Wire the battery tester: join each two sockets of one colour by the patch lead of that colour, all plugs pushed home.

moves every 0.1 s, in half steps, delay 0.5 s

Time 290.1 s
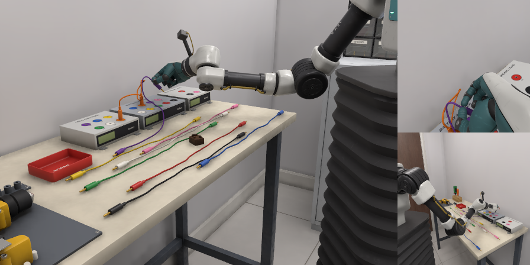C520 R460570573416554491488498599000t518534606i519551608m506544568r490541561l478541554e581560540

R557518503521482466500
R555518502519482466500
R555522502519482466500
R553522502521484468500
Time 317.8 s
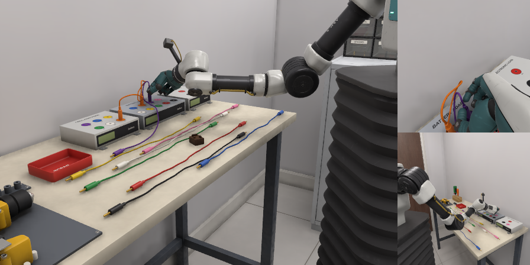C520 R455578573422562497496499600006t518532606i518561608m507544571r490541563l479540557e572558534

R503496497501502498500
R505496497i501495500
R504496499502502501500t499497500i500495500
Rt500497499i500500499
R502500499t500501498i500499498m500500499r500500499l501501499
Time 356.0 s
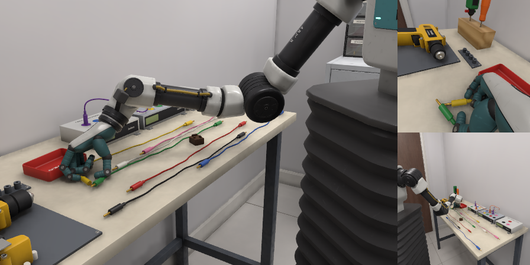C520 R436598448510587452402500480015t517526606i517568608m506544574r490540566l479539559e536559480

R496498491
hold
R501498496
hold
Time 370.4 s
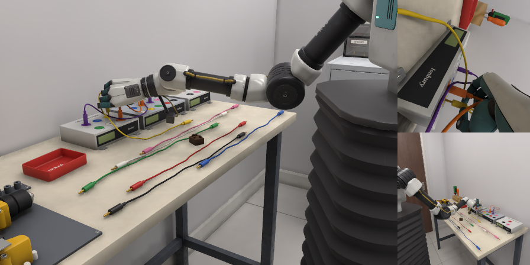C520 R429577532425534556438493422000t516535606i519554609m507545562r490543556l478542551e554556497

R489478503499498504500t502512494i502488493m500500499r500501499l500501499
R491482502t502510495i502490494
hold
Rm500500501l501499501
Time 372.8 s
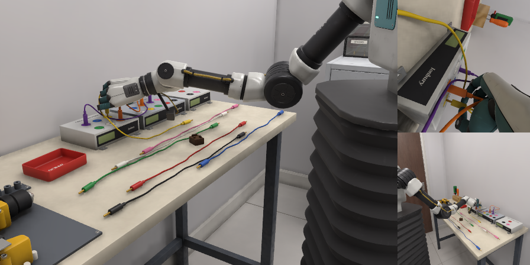C520 R428578532426539556438496421000t518534607i520554609m507545563r490544556l478542551e553555497

Rt503520487
hold
hold
hold
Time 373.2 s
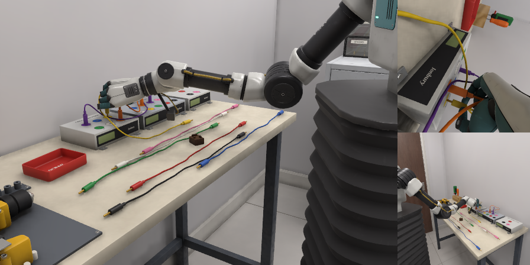C520 R428578532427539556438496421000t517535607i519554609m507545563r490544556l478542551e553555498

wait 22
R503500497t505527480i507474478
R503502497499500498500t505530477i507473475
R503508497t505530476i507472474
R505512497
Rt506530476i508471473
hold
R503508497
R505512497
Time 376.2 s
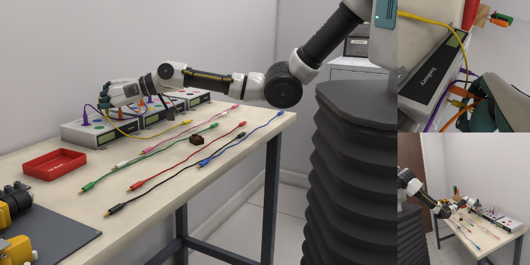C520 R428578532427539556438496421000t517535607i519555609m507545563r490544556l478542551e553555497

R505518495499500496500
R505524497
R505530497
R507534498499500496500
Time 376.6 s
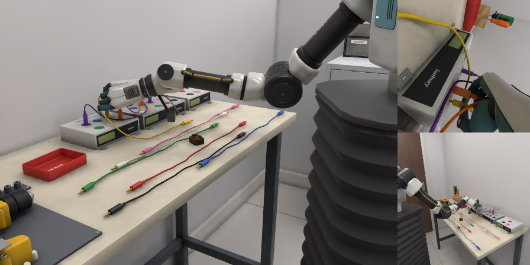C520 R429579532427539556438496421000t516537607i518556609m507545563r490544556l478542551e553555497

R507538496
R507540498498500493500
R505536497
R505532497
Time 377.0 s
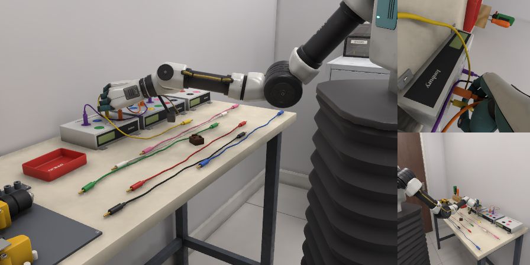C520 R429580532427540556438496421000t515537606i518556609m507545563r490544556l478542551e552555497

R503520497501500498500
R501506496502500501500
R501504496
hold
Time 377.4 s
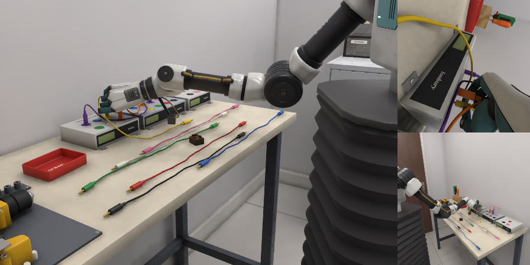C520 R429581532427540556438496422000t511538605i518557609m507545563r490544556l478542551e552555497

hold
R503502497t510527478i508470474
R501498498t509521485i506475481m500499503r499499502l500499501
R501496498502500501500t506507496i502490493m500498507r500497504l501499503
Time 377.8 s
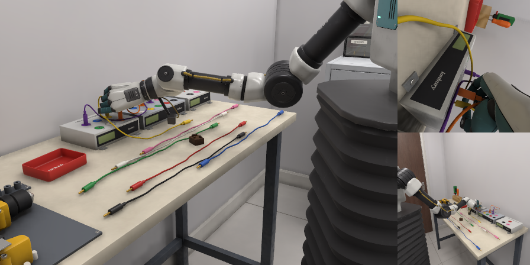C520 R429581532427540555438496422000t511539605i518557609m507545563r490544556l478542551e552555497

R501494498t505496500i500503498m500499507r500499506l501498507
R501490498t505495501i500505499r500499504l500499504
R500482500t504496501i499505499m500500502
R500474500501500502500t502497501m500500502r500500502l500500502
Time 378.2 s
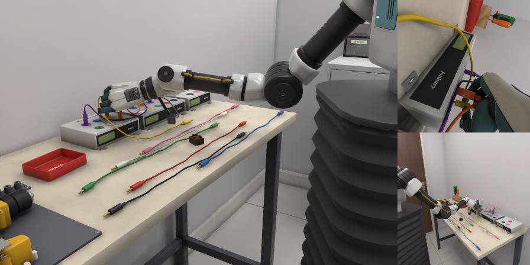C520 R429581532427540556438496422000t512538605i518557609m507545563r490544556l478542551e553555497

R500474500i500501500m500500502r500500502l501499503
R498476499m500500502r500500502
R498478499t499501500m500500502r500500502
Ri500499500m500500502
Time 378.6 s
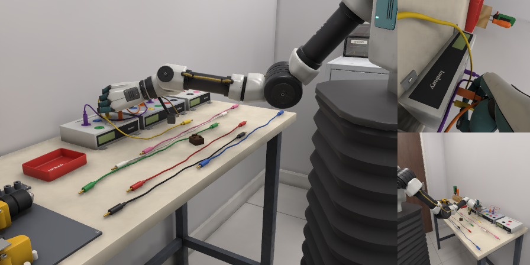C520 R429581532427540556438497421002t517534606i518559608m507543570r490541562l479539557e553555497

R502492499502500501500r500499501
R502494499r500499501
hold
Rl500501500
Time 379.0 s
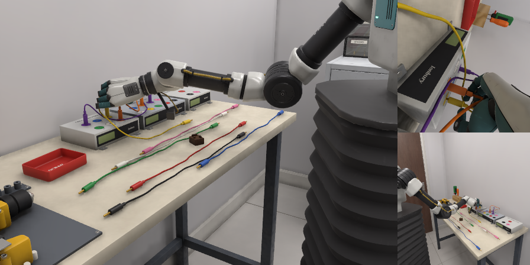C520 R428577533427539556438496421006t519532607i518562608m507543572r490541564l479539559e552555498

R501496496t500504500i501495500
R502498494498500499500
Rt500504500i500495500
R501498496t500501500i500495500
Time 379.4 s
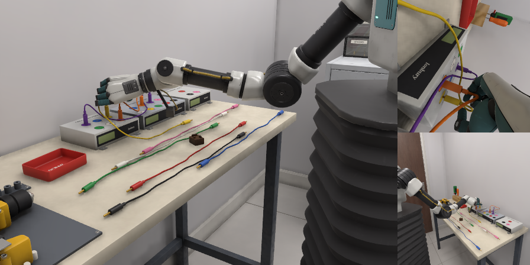C520 R428575533427538556438497421005t518533607i518561608m507543574r490540566l479538559e552555498

Rt500497499i500495500
R502500499t500499499i500499499
R504506499t501503498i501499498m500500498r500500498l500500499
R507512498t501507497i501497497m500500497r500500497l500500497
R505514497499500498500m500500497r500500497l501500497
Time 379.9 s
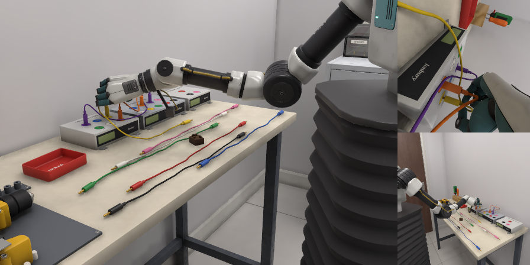C520 R428576533427539556438496421000t518536607i519556608m507543574r490540566l479539559e552555498

R505520495t501506498i501495498m500500497r500500497
R505524495m500500497r500500497l501501498
R507530498499500496500m500500497r500500497l500500498
R507538498498500493500i500494497m500500497r500500497l500500498
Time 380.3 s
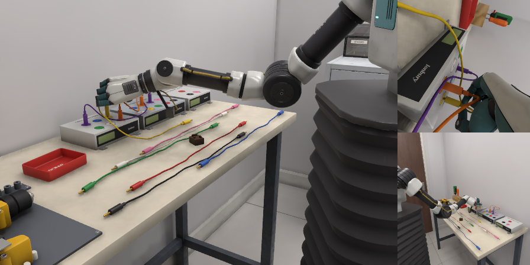C520 R428576533427539556438496421000t517535606i519554607m507543574r490540566l479539559e552555498

R507544498m500500497r500501497l500500498
R505538497
Rt507506498i501493497m500500497r500501498l500501498
R503520497
